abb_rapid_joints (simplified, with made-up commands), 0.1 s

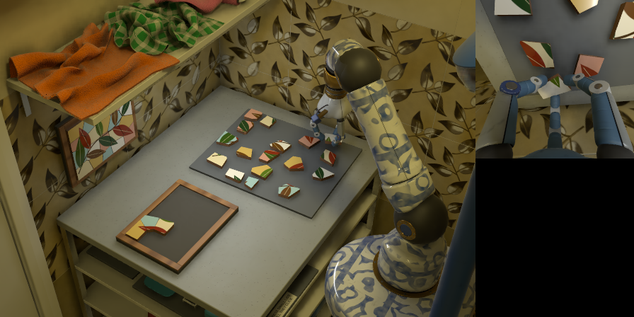R joints 14 37 -39 96 27 56 -25, 421 -327 48, 0 0 -100, 80 -59 0, 32, tips 0 -22 147, 21 12 146, -22 13 146. Torso joints 440. Base. Camera -162 1028 1206, 42 -63 -65, -84 -55 -1
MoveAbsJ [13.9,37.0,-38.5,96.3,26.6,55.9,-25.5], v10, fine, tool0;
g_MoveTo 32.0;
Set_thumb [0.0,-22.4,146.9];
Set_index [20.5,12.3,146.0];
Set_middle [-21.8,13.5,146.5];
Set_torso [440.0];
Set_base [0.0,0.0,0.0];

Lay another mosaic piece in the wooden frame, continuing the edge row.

MoveAbsJ [9.6,34.4,-37.1,97.9,24.8,56.2,-25.5], v300, fine, tool0;
g_MoveTo 17.2;
Set_thumb [0.0,-17.5,145.0];
Set_index [15.6,9.3,144.1];
Set_middle [-15.9,7.5,143.5];
Set_base [0.2,-0.1,0.0];
